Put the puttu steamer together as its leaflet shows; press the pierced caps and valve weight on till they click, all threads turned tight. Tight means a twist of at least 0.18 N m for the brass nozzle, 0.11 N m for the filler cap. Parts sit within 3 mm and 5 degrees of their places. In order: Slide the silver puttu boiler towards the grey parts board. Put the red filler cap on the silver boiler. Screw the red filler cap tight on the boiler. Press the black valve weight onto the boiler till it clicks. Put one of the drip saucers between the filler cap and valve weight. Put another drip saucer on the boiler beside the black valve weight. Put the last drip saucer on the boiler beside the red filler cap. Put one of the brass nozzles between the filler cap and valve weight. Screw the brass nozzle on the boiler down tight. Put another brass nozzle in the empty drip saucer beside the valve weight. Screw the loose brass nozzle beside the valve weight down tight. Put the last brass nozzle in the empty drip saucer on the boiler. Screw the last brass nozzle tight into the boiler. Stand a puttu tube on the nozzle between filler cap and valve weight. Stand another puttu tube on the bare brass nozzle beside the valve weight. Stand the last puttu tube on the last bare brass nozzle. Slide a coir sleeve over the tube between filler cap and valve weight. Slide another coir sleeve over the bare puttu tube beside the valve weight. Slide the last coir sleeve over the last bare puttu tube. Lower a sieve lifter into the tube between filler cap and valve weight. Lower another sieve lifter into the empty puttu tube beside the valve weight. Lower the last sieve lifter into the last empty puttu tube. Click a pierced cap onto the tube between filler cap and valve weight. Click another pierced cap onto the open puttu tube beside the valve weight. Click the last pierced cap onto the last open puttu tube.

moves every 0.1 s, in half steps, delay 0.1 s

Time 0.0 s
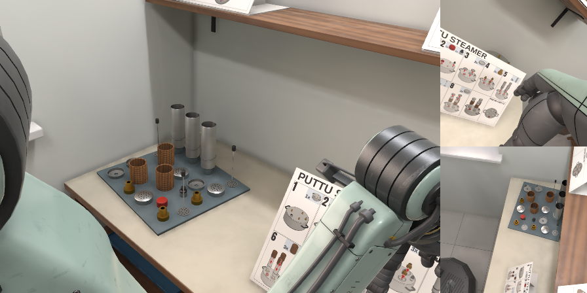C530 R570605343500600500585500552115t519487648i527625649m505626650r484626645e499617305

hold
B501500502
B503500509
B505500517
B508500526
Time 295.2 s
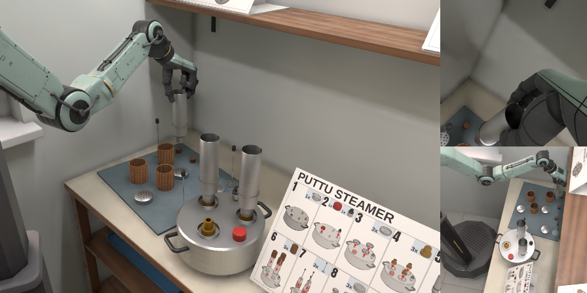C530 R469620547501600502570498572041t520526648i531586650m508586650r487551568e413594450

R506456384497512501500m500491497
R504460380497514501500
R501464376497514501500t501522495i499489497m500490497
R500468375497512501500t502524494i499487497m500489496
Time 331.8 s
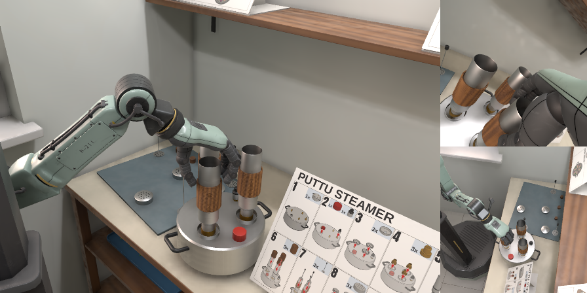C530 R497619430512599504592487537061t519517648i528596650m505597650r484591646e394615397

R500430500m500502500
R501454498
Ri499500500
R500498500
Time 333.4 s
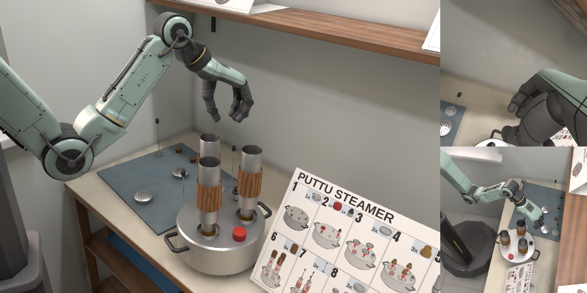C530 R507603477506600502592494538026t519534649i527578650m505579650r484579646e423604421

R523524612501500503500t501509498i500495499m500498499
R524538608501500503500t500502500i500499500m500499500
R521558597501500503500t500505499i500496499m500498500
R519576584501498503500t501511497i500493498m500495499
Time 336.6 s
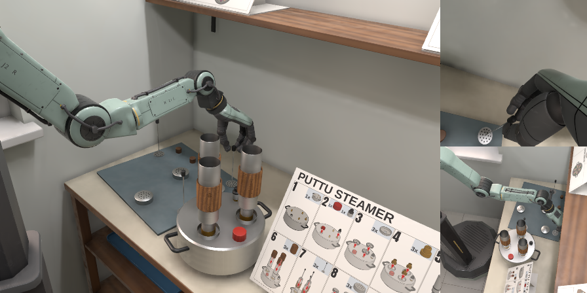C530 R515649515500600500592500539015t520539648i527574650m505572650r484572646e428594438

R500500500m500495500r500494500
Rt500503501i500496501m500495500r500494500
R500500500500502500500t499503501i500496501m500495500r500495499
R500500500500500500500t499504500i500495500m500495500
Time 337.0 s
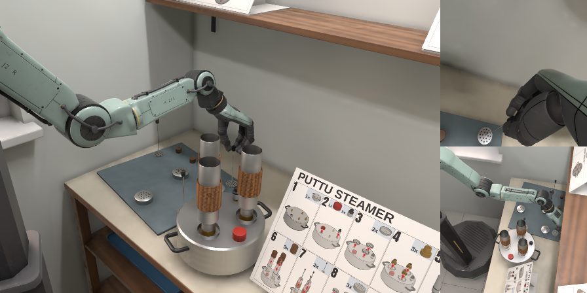C530 R515649515500600500592500539008t520542648i527570650m505567650r484566646e428594438

Rt500502499i500496499m500499499
Rt501507498i500496499m500499499r500498500
R500496500500502500500t501512496i500494497m500498498
R500480500t501513496
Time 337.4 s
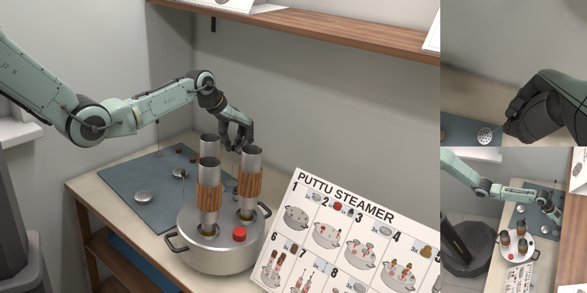C530 R515649515500600500592500539004t520543649i527567650m505564650r484562645e428594438

R500460500t501509497i500495498
R499434497
R499410490501500498500t501507498
R499394469502500497500t501508498i499494498m501496498
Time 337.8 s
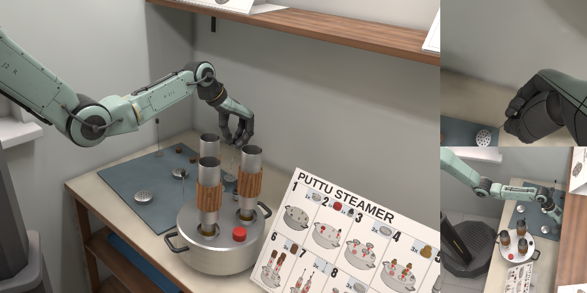C530 R515641514500600500593500538002t520545648i528567650m505565650r484561645e428594438

R499388446500502496500t501509497i499493497
R499392426501502494500t501510497
R499398412501502494500t501511496i499492497
R499408405501502494500m500495498
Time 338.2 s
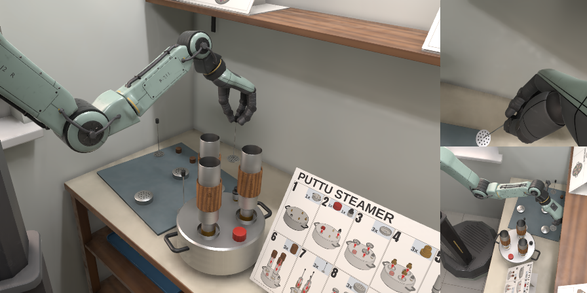C530 R515617504505600503593494537001t520545648i527567650m505565650r484561645e428596434

R500410403501500494500
R498412402501500494500
R498410402501502494500
R499410401501502494500
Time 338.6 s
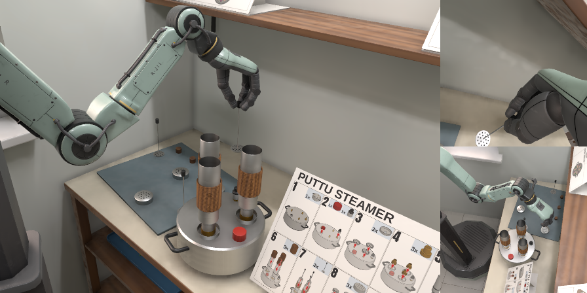C530 R515597483511599505592488536001t520546648i527567650m504564650r484561645e429599427

R501410402501502494500
R499412401501502494500
R499418401501502494500
R500436403500502496500
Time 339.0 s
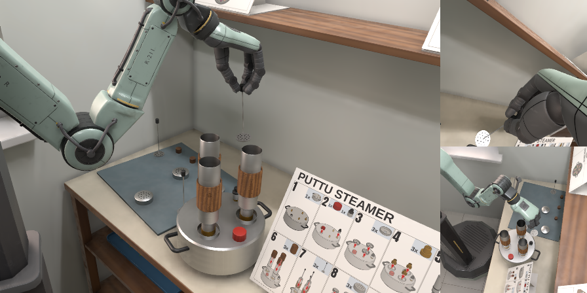C530 R515577461517598507592481534001t520546648i527567650m504564650r484561645e435597421

R499462412499502497500
R500500440
R501526470
R500522491t500508498i500493498m501496498
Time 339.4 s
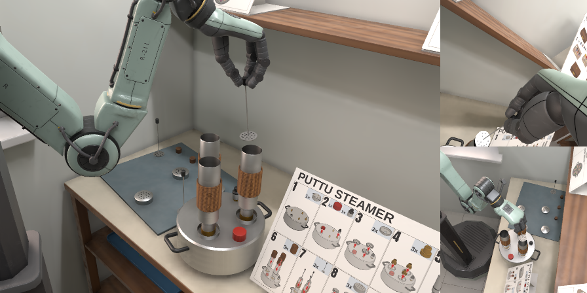C530 R515569443520598508592478533001t520546648i527567650m504564650r484561645e440596413

Rt500506498i500494498m501497498
hold
R500500500t500507498i500495498
R502502501
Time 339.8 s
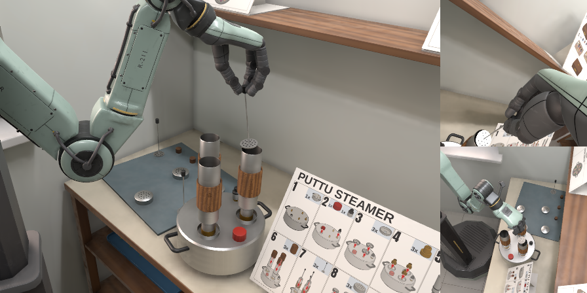C530 R515572442520598507592479533002t520545648i527566650m505564649r484561645e438598411

R513506505498500503500
R525508509496500507500
R521510507496500507500
R514514503497500505500
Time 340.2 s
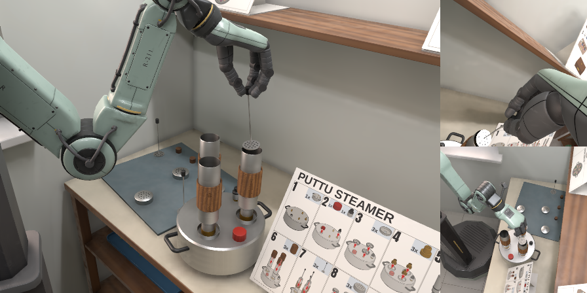C530 R518573443517598506593482533002t520545648i528566650m505564649r484561645e440596412

R512522502496500507500
R514530503496500511500
R513544505497500510500
R511556504499500506500t500509498
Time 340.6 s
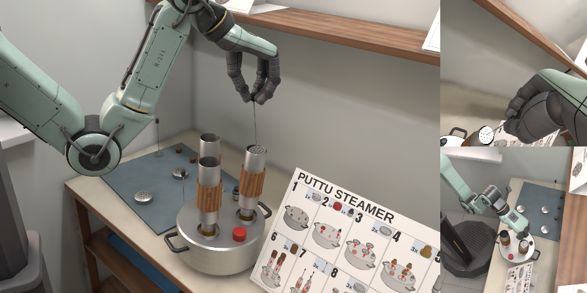C530 R521578444510599503593490534002t520545648i528566650m505564649r484561645e442595413

R505560503t501509497i499495498
R500560500t501511497i499494498m501496498
R497560498i499493498m501495498
R497560498
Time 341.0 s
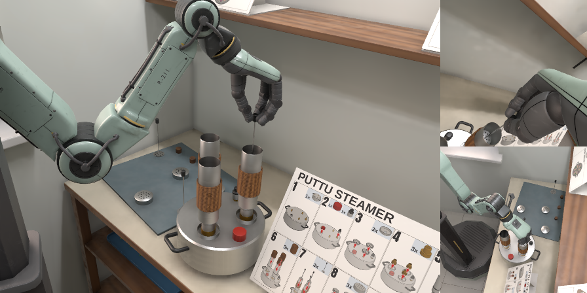C530 R522591445507600502594493534001t520546648i528567650m505565649r484561645e436599411

R500562500
R502558501
R500544500
R498526499
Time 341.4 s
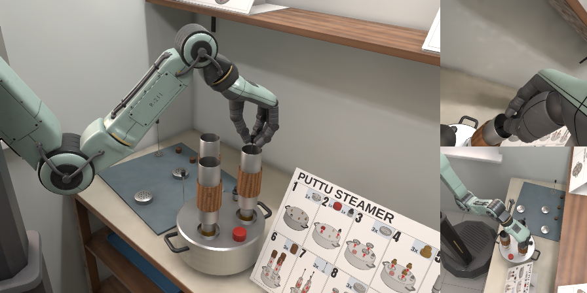C530 R522605445507600502594493534001t520546648i528567650m506565650r484561645e428604408

R498510499
hold
hold
R500500500
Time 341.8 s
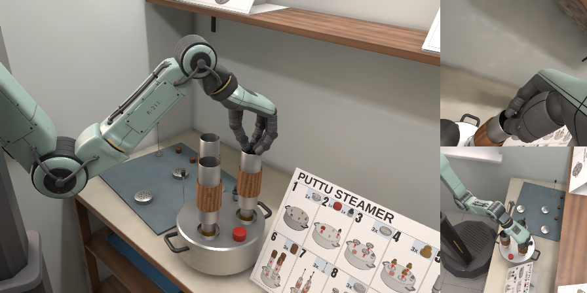C530 R522608445507600502594492534001t520546648i528567650m506565650r484561645e426605408

hold
Rt500505499i500496499m500497499
R500498500500498500500t500499500i500499500m500499500
Ri500501500m500501500r500501500
R500500500500502500500
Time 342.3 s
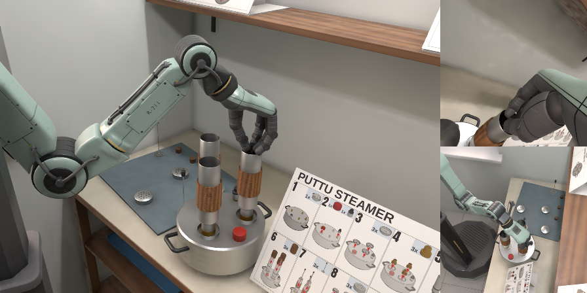C530 R522608445507600502594492535002t520545649i528567650m505565650r484561645e426605408

Rt500500499i500501500m500502500r500502500
R500500500500498500500t500499500i500501500r500502500
R498492499t500495500i500505500m500506500r500506500
R498476499t500490500i499509499m500511499r500510500
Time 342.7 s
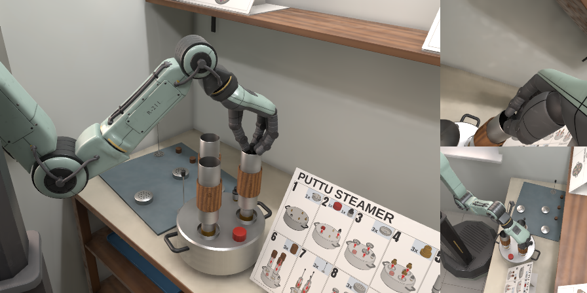C530 R522608445507600502594492534005t520544648i528569651m505567650r484562645e426605408

R493468512500498500500r500513500
R479468532499494502500t499496500i500504500m500505500
R463482557499490502500t499500500
R448502583499484502500i500499500
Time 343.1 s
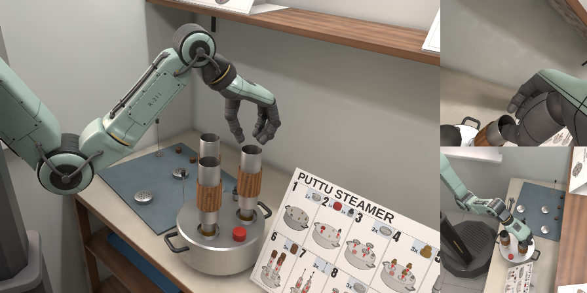C530 R521603447507600502593492536023t520535648i527577650m505577649r484574645e428604410

R436516595499480502500t500501500m500499500
R435520598499480502500
R434522600501478503500
R435522601501476503500
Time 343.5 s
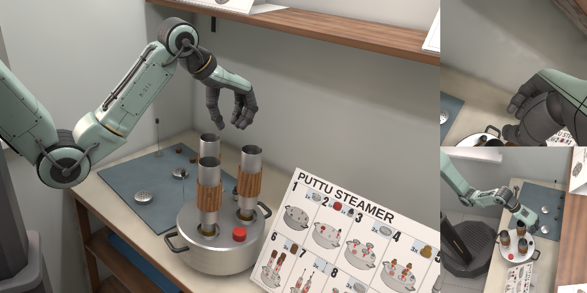C530 R507604468506600502587494549022t519536648i527576650m505576650r484577645e423605416

R436522599501474503500
R434522600501474503500
R434522600501474503500
R433522602501472503500
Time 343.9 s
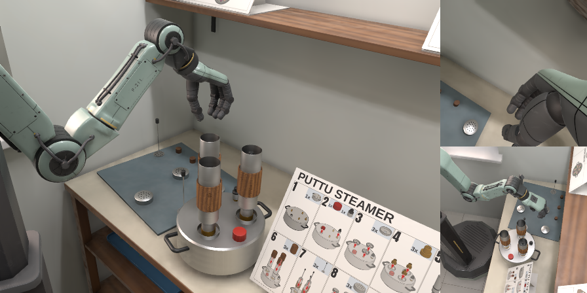C530 R492609490504600502576496565022t519536648i527576650m505576650r484577645e417605422

R434520603501472503500
R435520601499472502500
R435522601500474500500
R435522601502474501500
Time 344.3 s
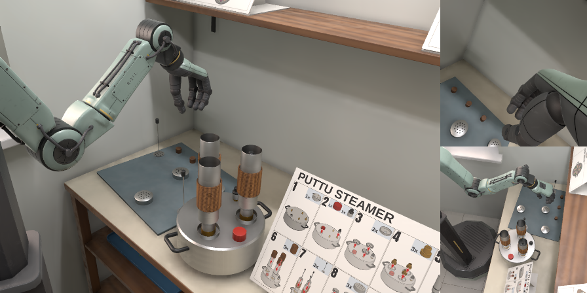C530 R477614513502600501561498579022t519536648i527576650m505576650r484577645e414604430

R435520601501474503500
R435520601501476503500
R435520601502478501500
R435520601502478501500
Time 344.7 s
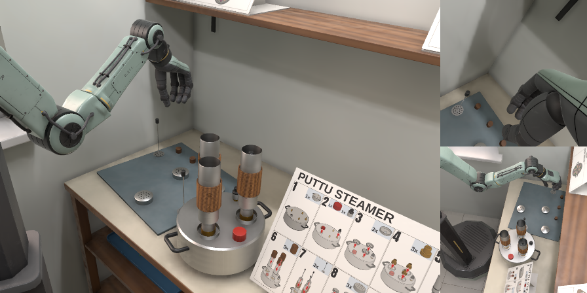C530 R463619535501600500544500590022t519536648i527576650m505576650r484577645e412600440

R439530594502480501500
R445548584502484501500
R461564561502488501500
R485574526
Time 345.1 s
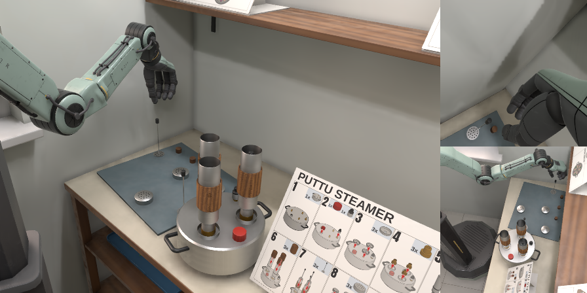C530 R449627556500600499530501595022t519536648i527576650m505576650r484577645e410594451

R500562504
R504530498
hold
hold
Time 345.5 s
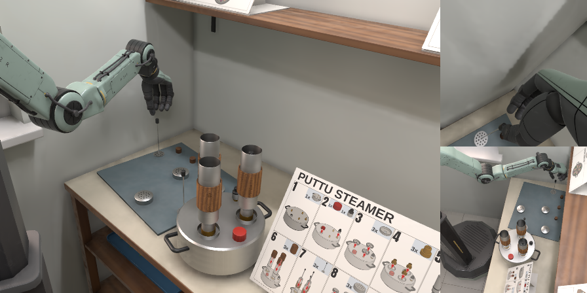C530 R447639560500600500528501596021t519536648i527576650m505576650r484577645e409594452

hold
R501526498
R504550498
R502550497
